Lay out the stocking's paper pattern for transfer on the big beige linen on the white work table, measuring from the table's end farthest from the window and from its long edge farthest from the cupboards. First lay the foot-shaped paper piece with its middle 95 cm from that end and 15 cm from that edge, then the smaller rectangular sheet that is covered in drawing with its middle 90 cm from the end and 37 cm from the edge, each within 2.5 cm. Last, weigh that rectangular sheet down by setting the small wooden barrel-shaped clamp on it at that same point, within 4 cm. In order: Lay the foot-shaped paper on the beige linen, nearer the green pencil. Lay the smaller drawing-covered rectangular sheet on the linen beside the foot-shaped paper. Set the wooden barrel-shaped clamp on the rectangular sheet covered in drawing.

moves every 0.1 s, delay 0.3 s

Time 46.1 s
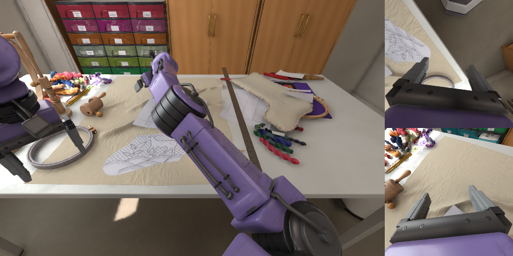C539 R442586438442560555571504570094e492545325 L426571314500600500429500429094e432515230

R447498466509484512500e493501492
R447498466509484512500e494504494
R447498466509485512500e496505499
R448498466509485511500e499506503
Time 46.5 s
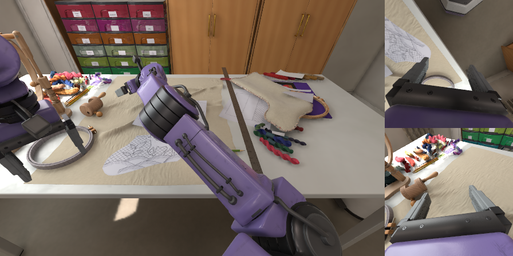C539 R422585425424544548555504583094e489544320 L426571314500600500429500429094e432515230

R451497468508486511500e501508506
R466498477506489508500
hold
hold
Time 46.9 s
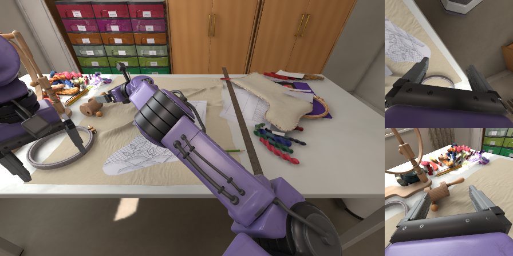C539 R406585415413530539541501591094e488546320 L426570314500600500429500429094e432515230

R500499499
hold
R500501500
R498511500
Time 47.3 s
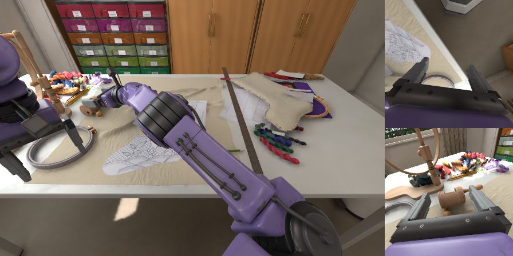C539 R399584410409524534534500594094e488547321 L426570314500600500429500429094e432515230

R496521500
R493527501
R490526503
R487519504500501500500
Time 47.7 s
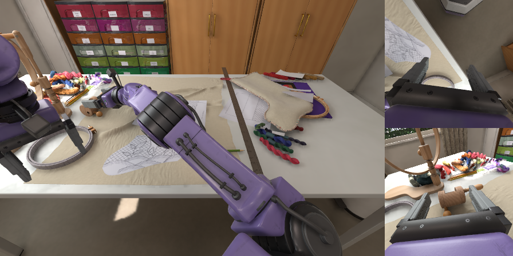C539 R399587410409524533534500594094e488548322 L426570314500600500429500429094e432515230

R485513505
R485508505
R486505505
R491503503
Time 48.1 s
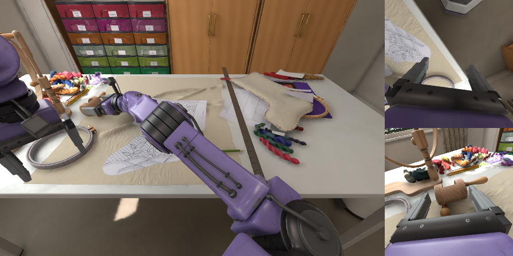C539 R395594411409524534535500594094e487556325 L426570314500600500429500429094e432515230

R495501502
hold
hold
hold
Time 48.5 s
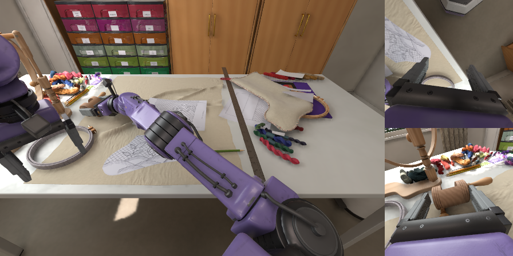C539 R391596413409524534535500594094e487562327 L426570314500600500429500429094e432515230

R500500500500500500460
R500500500500500500460
R500500499500500500460
R500500500500500500490
